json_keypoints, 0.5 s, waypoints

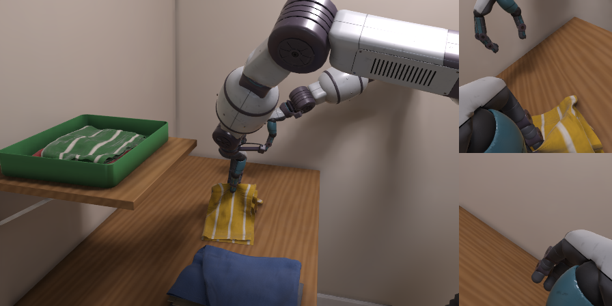R 697 -538 177, 26 1 -96, 96 6 26, 69, tips 21 13 153, 30 103 154, 6 103 154. L 709 -220 125, 8 -1 -100, -7 100 -2, 0, tips 21 -44 154, 30 -64 155, 6 -63 156. Base. Camera 468 974 669, 20 -92 -33, -97 -23 4
{"right": {"points": [665.0, -539.3, 292.6, 653.4, -540.4, 165.0, 739.6, -535.1, 188.6], "thumb": [21.1, 13.3, 152.9], "index": [30.2, 103.3, 154.3], "middle": [5.9, 103.1, 154.4]}, "left": {"points": [699.5, -218.5, 245.0, 708.6, -209.7, 125.3, 710.0, -229.7, 125.6], "thumb": [20.8, -44.4, 154.2], "index": [29.6, -63.9, 155.2], "middle": [6.1, -62.7, 155.6]}, "base": [0.0, 0.0, 0.000]}

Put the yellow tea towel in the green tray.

{"right": {"points": [665.3, -539.4, 291.9, 653.5, -540.5, 164.3, 739.9, -535.2, 187.9], "thumb": [21.2, 13.9, 152.8], "index": [30.1, 103.6, 154.3], "middle": [5.9, 103.5, 154.4]}, "left": {"points": [699.7, -227.2, 408.9, 716.3, -218.5, 290.0, 717.0, -238.5, 290.3], "thumb": [23.2, -66.4, 146.7], "index": [29.0, -49.6, 149.5], "middle": [6.6, -54.6, 151.6]}}
